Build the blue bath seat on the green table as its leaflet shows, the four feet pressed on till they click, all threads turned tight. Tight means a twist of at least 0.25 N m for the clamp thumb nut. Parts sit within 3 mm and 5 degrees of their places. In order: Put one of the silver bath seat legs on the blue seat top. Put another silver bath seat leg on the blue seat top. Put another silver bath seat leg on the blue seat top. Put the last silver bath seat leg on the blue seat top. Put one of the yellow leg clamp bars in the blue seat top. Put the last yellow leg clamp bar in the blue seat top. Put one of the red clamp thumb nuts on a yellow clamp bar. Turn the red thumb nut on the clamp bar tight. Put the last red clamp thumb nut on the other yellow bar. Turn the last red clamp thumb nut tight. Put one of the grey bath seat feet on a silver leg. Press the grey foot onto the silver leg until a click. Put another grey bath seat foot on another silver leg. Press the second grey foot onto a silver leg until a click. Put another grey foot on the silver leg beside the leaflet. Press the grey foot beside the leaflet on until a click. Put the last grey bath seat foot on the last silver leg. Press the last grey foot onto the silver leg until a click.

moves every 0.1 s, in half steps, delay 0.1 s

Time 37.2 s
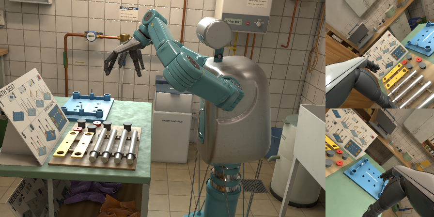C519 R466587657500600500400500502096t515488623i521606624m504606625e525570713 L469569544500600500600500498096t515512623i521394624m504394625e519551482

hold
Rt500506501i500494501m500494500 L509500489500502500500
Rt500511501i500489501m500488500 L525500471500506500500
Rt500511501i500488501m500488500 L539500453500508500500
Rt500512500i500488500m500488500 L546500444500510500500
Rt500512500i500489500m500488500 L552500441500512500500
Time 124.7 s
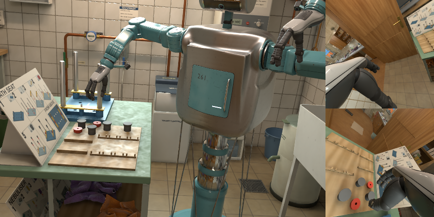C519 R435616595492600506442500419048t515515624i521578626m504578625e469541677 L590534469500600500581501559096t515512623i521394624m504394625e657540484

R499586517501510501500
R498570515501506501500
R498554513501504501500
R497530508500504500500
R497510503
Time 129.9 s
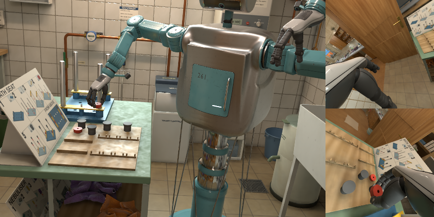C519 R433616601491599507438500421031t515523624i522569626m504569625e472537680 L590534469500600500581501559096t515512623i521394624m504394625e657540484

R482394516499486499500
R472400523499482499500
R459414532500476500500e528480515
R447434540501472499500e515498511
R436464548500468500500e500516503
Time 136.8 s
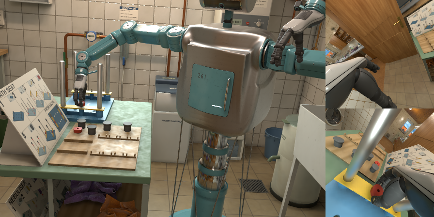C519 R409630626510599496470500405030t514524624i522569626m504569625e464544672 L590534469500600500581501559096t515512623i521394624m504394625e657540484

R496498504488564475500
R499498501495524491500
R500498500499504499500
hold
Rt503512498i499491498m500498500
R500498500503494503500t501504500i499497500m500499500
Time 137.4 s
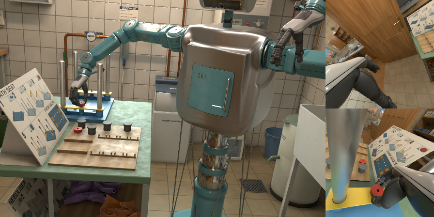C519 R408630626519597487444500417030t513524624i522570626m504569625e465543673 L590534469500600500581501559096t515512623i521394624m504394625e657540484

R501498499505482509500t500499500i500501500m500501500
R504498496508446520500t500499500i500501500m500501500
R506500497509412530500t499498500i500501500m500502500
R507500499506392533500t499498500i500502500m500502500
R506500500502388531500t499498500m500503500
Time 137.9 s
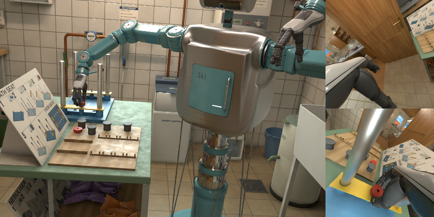C519 R409630627502600499497499400035t513521625i522572626m504571625e462546670 L590534469500600500581501559096t515512623i521394624m504394625e657540484

R503502503493386528500t500499500i500503500m500502500
R503502506488386525500t501499500i500501499
R502504509478390529500i499500499
R502504509469402531500t502500500
R501502507475440520500
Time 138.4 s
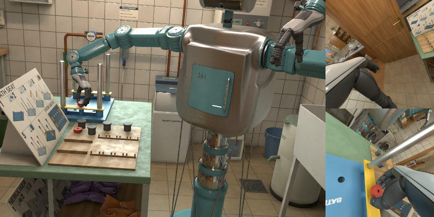C519 R409630627484596476582499443038t514520625i521573625m504573625e456552659 L590534469500600500581501559096t515512623i521394624m504394625e657540484

R500500503491478508500
hold
R500500497500500500500
hold
R500502500
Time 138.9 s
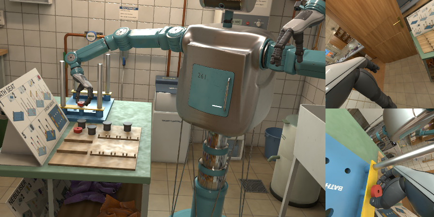C519 R409630627483594470588500452038t515520625i521573625m504573625e455553658 L590534469500600500581501559096t515512623i521394624m504394625e657540484

Rt500503500i500498500m501497500
R500500500503502500500t500506500i500495500m501495500
R500500500504504499500m500495500
R500498500504508496500t500500499i500495500m500495500
R500498497506516495500t500505499i500498500m500499500
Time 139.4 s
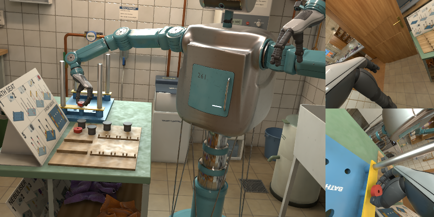C519 R409630627484595472586500449033t515522625i521570626m504570626e455553658 L590534469500600500581501559096t515512623i521394624m504394625e657540484

R499498496518546487500t501511498i500495499m500498499
R497498494526578476500t502518496i499492498m500496498
R498498491524598473500i499491497m500495498
R497498494515606475500t502516496i499489497m500493498
R496498496507608475500
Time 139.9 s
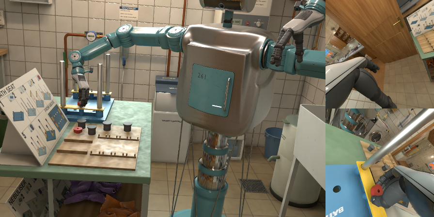C519 R409630627493600498534500406030t515525624i521569625m504570625e459548666 L590534469500600500581501559096t515512623i521394624m504394625e657540484

R494498497503606473500
R494500500497604470500
R494500503491598470500e523486531
R496500501492562480500
R499500501498524491500
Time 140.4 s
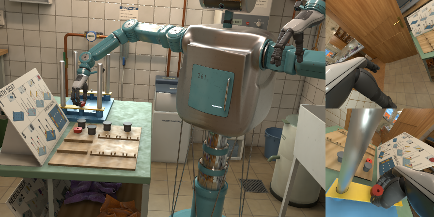C519 R409630626515599492452500412030t515524624i521569625m504569625e465543673 L590534469500600500581501559096t515512623i521394624m504394625e657540484

hold
hold
R500498500500494503500t501513497i500493498m500496499
R500498500501482504500t500504500i500498500m500498500
R501500499505446517500t500499500i500501500m500501500
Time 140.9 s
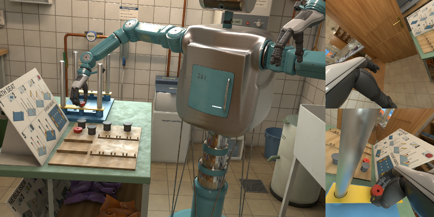C519 R409630626513599494461500408031t516523625i521570626m503569625e465543673 L590534469500600500581501559096t515512623i521394624m504394625e657540484

R504500499507410529500t499499500i500501500m500501500
R506500500502392531500t499498500i500501500m500502500
R504500502497388527500t499498500i500502500m500503500
R504502504493386525500
R503502506488386525500m500501500
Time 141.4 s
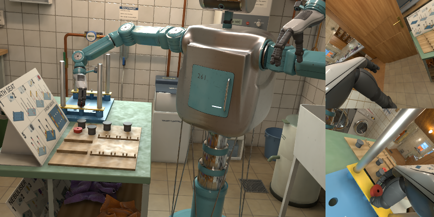C519 R409630627489599493555500416037t515521625i521573626m503573625e458549664 L590534469500600500581501559096t515512623i521394624m504394625e657540484

R501502507473390527500
R501504510463402528500e481522455
R501504507474440519500
R499500501488478508500
R500502500499496501500m501501500
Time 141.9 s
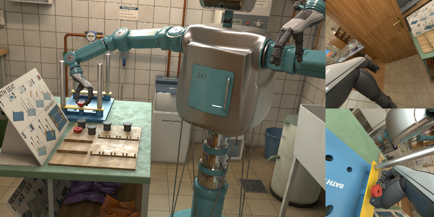C519 R409630627485593466591500459037t515520625i521573626m504573625e454554656 L590534469500600500581501559096t515512623i521394624m504394625e657540484

hold
Rt500504500i500497500m500497500
R500500500501502499500t500506500i500494500m500495500
R500500500503506500500t500506500
R501500499503508500500t500501500i500499500m500495500
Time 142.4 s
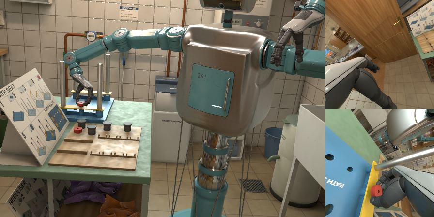C519 R409630627485593467591500458033t515522625i521570626m504570625e454554656 L590534469500600500581501559096t515512623i521394624m504394625e657540484

R500500497506516497500t500508498i500496498m500499499
R500500494519548485500t501514497i499492498m500497499
R498498491532582473500t502520495i499489497m500496498
R498498491530602470500t503518496
R498498491519610474500t503512497i500492498m500497499
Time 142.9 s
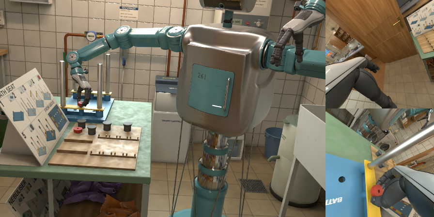C519 R409631627489599492558500418030t515524625i521569625m504569625e457550662 L590534469500600500581501559096t515512623i521394624m504394625e657540484

R497498494510614475500t502513497
R496498498503614473500t502514497i499490498
R494498500496612469500t502516496m500496499
R493498501491604467500t502517496i499489497
R496498501492566477500
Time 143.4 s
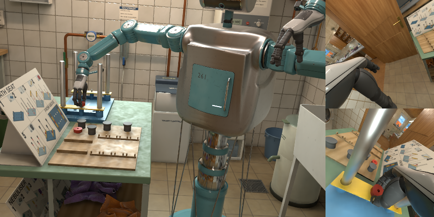C519 R409630626514599493456500410030t515524624i521569625m504569625e464543672 L590534469499600500581501559096t515512623i521394624m504394625e657540484

R497498500496526493500
hold
R500498500500500500500
hold
hold
R500498500501494501500t502513497i499492498m501497499
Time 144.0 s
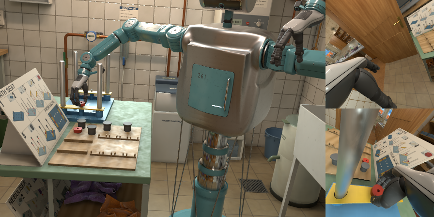C519 R409630626515599492451500413030t515524624i521569625m504569625e465542673 L590534469500600500581501559096t515512623i521394624m504394625e657540484

R500498500503482506500t501504500i500497500m500499500
R501498499505446517500t500499500i500501500m500501500
R506500497506410527500t499499500i500501500
R507500499502392531500t499498500i500501500m500502500
R504500502497388530500t499498500i500502500m500503500
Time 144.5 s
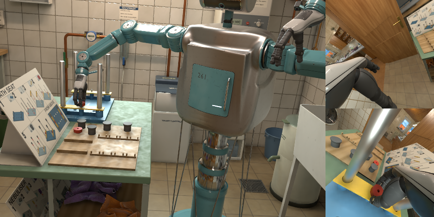C519 R409630626499600499506499400034t515522625i521571626m504571625e461546669 L590534469500600500581501559096t515512623i521394624m504394625e657540484

R503502506493386525500
R503502506486386523500m500501500
R501502507473390527500
R501504510465402527500e479524454
R501504507474440519500
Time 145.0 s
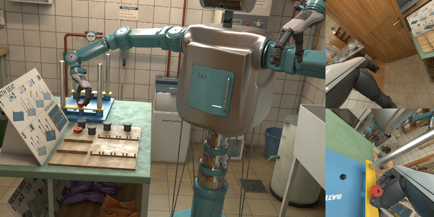C519 R409631627485595472587499450038t515520625i521573626m504573625e455553657 L590534469500600500581501559096t515512623i521394624m504394625e657540484

hold
R500502500499496501500
hold
hold
R500500500503502500500t500505500i500496500m501498501
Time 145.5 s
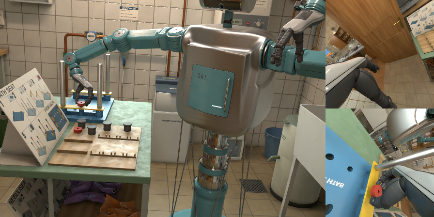C519 R409631627485593466591500460038t515520625i521573626m504573625e454554655 L590534469499600500581501559096t515512623i521394624m504394625e657540484

R500500500503506500500t500507500i500494500m501496501
R500498500501508499500t500507499i500494499m500496500
R501498499504516496500t500501499i500498499m500494499
R500498494520548487500t501506499i499496499m500499499
R500498492534582474500t502513497i499492498m500498499
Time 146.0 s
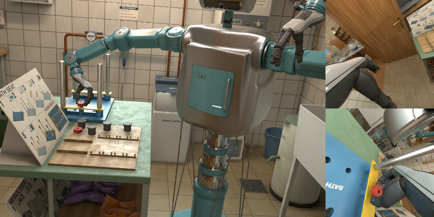C519 R409631627485597480578500437032t514522625i521570625m504569625e455552658 L590534469500600500581501559096t515512623i521394624m504394625e657540484

R498496491530602470500t502519496i499489498m500496499
R497498494518610472500t503520495i499488497m500495499
R499498496510614475500
R497498497504614472500i500487497
R494498500497612467500i500487497
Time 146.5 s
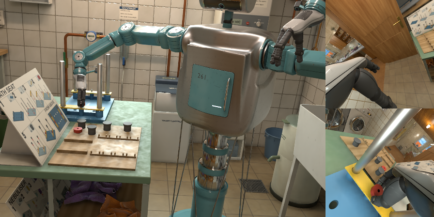C519 R409631627501600500499500400030t514524625i521569626m504569625e462546669 L590534469500600500581501559096t515512623i521394624m504394625e657540484

R496498501491604467500
R499498501492566480500
R500498500496526493500
hold
hold
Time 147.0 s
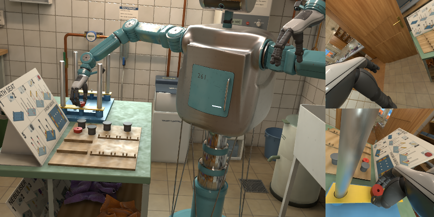C519 R408631626515599492451500413030t514524624i522569626m504569625e465543673 L590534469500600500581501559096t515512623i521394624m504394625e657540484

R500498500501494501500t503514497i499490498m500497499
R501498499501482504500t501505499i500497499m500499499
R503498497505446517500t500499500i500501500m500501500
R506498497507410529500t499499500i500501500m500501500
R507498499504392531500t499498500i500501500m500502500
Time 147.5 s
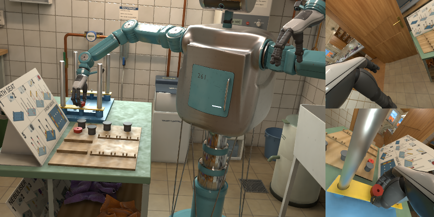C519 R409630626504600499486499401033t514522625i522571626m504570625e463545671 L590534469500600500581501559096t515512623i521394624m504394625e657540484

R506500503499388528500t499498500i500502500m500503500
R501502504492386524500t499497500i500503500m500503500
R501502507486386523500m500501501
R502504509473390527500t501499499
R501504510463402528500
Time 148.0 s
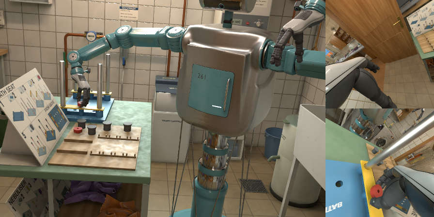C519 R409630627486597481577499437039t513519625i522574626m504573626e456552659 L590534469500600500581501559096t515512623i521394624m504394625e657540484

R500504506474440519500t501501500e489514470
R499502501491478508500i499499499m500500499
hold
R501502501500500500500t501500500
hold
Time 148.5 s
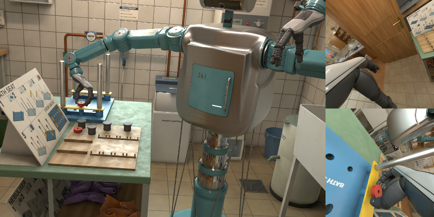C519 R409631627485593466591500460038t515520624i521573625m504573625e454554655 L590534469500600500581501559096t515512623i521394624m504394625e657540484

hold
R500498500501502499500t500503500i500498500m500498500
R500498500503506500500t500505500i500496500m500496500
R500500500503508500500i500496500
R501500499506516497500t500499500i500499500m500496500
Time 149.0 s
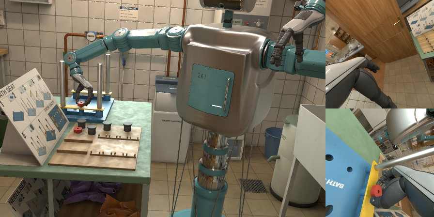C519 R409631627484593468590500457033t515522625i521571625m504570625e454553657 L590534469500600500581501559096t515512623i521394624m504394625e657540484

R500500494519548485500t501504499i500498500m501500500
R498498491532582473500t501511498i500495499m501499500
R498498491530602470500t502513497i500494498m500499499
R499498493519610474500t502513497i500493498m500497499
R499498496510614475500t503513497i499492498m500496499
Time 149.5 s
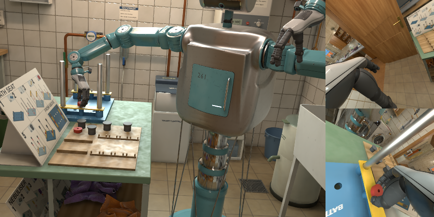C519 R409631627492600497540501408031t514524624i521570625m504570625e459548665 L590534469500600500581501559096t515512623i521394624m504394625e657540484

R497496497504614472500t503514497i499491498m500496499
R496496498496612469500
R496498501490604468500t503515497i500490498m500495499
R497498503491566478500m500496499
R500498500496526490500
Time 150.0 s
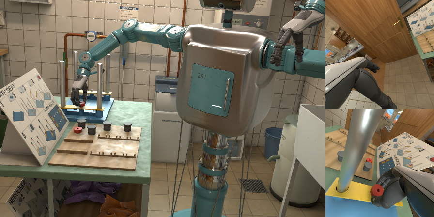C519 R408631627514599492453500411030t515524624i521570625m504569625e465543673 L590534469500600500581501559096t515512623i521394624m504394625e657540484

hold
R501498499500500500500
hold
R501498499500498500500t503512497i499493498m500497499
R501498499501494501500t501504500i500497500m500499500
R501498499503482506500t500499500i500501500m500501500
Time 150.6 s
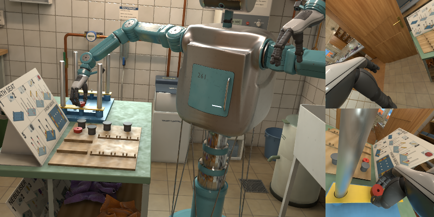C519 R408631626515599492453500412031t514524624i521570625m504569624e465543673 L590534469500600500581501559096t515512623i521394624m504394625e657540484

R503498497505446517500t500499500i500501500
R506500497506410527500t500498500i500502500m500502500
R506500500502392531500i500502500m500502500
R503500503497388530500t500498500i500501500m500502500
R503502506492388527500m500501500
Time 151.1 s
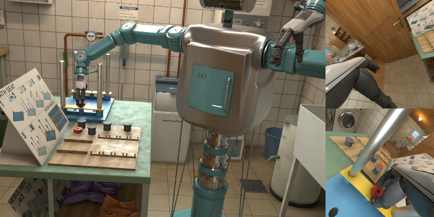C519 R409630627492600496537499407037t515521625i521573625m503572625e460547667 L590534469500600500581501559096t515512623i521394624m504394625e657540484

R503502506486388523500
R501502507475392526500
R501504510466402528500e478524455
R500504508474438519500m501501501
R499500501488476508500i500501500
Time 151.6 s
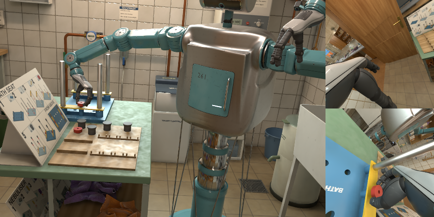C519 R409631627485593467591500458038t515520625i521573625m504573625e454554655 L590534469500600500581501559096t515512623i521394624m504394625e657540484

hold
hold
R499500501501504501500t500504500i500497500m500496500
R500500500503506500500t500506500i500495500m500494500
R500500500501508499500t500506500i500495500m500494500
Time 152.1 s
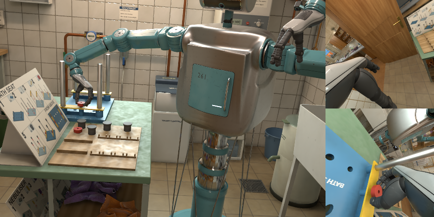C519 R409631627484593467590500457033t515522625i521570626m504570626e454554656 L590534469500600500581501559096t515512623i521394624m504394625e657540484

R500498497504516496500t500501500i500495500m500499500
R500498494520548487500t501505499i500498499m500498499
R498498491534582474500t502511497i499494498m500496498
R498498491530602470500t502517496i499491498m500494498
R497498494518610472500t502517496i499490498m500493498
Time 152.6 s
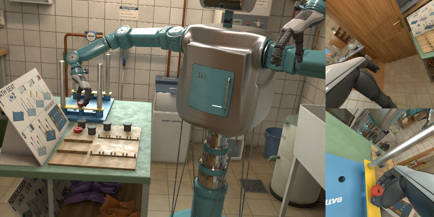C519 R409631627489599492558500418031t515524624i521569625m504569625e457550662 L590534469500600500581501559096t515512623i521394624m504394625e657540484

R497498497508614473500
R496498498504614472500
R494500500497612467500t501516496
R494500503493604469500
R497500503494566479500
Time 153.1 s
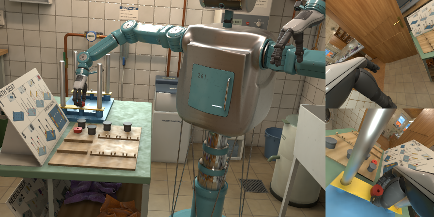C519 R409631626512599495462500408030t515524624i521569626m504569625e464543672 L590534469500600500581501559096t515512623i521394624m504394625e657540484

R499500501498526491500
hold
hold
R500498500501494501500t501512497i500493498m500495499
R500498500501482504500t500504499i500497499m500498499
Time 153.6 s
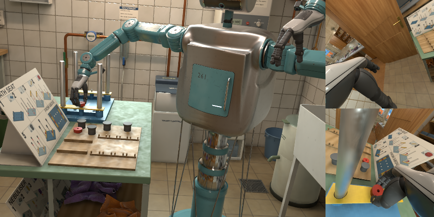C519 R409631626514599493453500412030t515524624i521569626m504569625e465543673 L590534469500600500581501559096t515512623i521394624m504394625e657540484

R503500500504446516500t500499500i500501500m500501500
R504500499507410529500t499499500i500501500
R506500500503392533500t499498500i500502500m500502500
R506500503497388530500t499498500i500502500m500503500
R504502504492386524500t500498500i500502500m500503500
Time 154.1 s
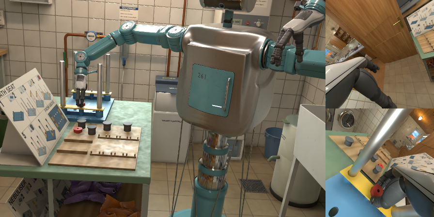C519 R409630627492600497536500407036t515521625i521572626m504573625e460547667 L590534469500600500581501559096t515512623i521394624m504394625e657540484

R501502504486386523500t500498500
R501502507473390527500t500499500
R500504508465402530500e479524457
R501504507474440519500
hold
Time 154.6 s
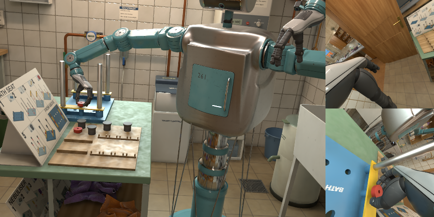C519 R409631627485593467591500458039t515520625i521573626m504574625e454554656 L590534469500600500581501559096t515512623i521394624m504394625e657540484

R500500500499496501500
R500500500
hold
Rt500504500i500496500m500497500
R500500500501502499500t500506500i500494500m500495500
R500500500503506500500i500494500m500495500
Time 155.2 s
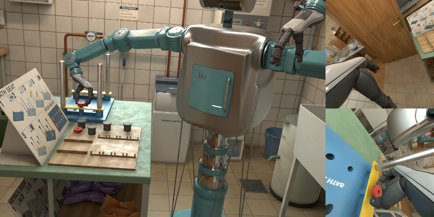C519 R409631627485593466591500460036t515521625i521571626m504572625e454554655 L590534469500600500581501559096t515512623i521394624m504394625e657540484

R501500499503508500500t500500499i500498500m500495500
R500500497506516497500t500503499i500497499m500499500
R500500494519548485500t501509498i499493498m500498499
R498498491532582473500t502516497i499490497m500497498
R498498491530602470500t502518496i499489497m500495498
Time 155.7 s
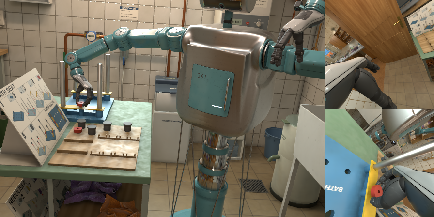C519 R409631627485597480578499437031t514523624i521568625m504569625e456551660 L590534469500600500581501559096t515512623i521394624m504394625e657540484

R496498493519610474500
R496498496510614475500i499488497
R496498498504614472500
R494498500497612467500
R494498503491604467500
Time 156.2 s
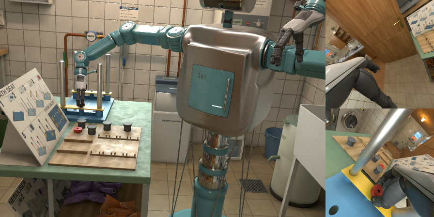C519 R409631626504600500490500401030t514524624i521568625m504569625e463545671 L590534469500600500581501559096t515512623i521394624m504394625e657540484

R496498504492566480500
R497498503496526493500
hold
hold
R500498500501494501500t502512498i500491498m500496499
